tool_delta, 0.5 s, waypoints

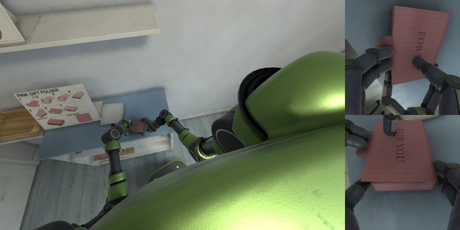R -242 871 349, -83 53 16, 17 -3 98, 86, tips 0 -52 145, 12 52 146, -12 52 147. L -304 832 323, 5 96 26, 20 -26 94, 29, tips 0 23 145, 12 -23 146, -12 -23 146. Base. Camera 893, 0 89 46, 100 0 0

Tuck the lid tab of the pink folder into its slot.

R499500501500500500485t500519500i500487500m500481500 L501490523481499501501i500500500m500500500 B500500500
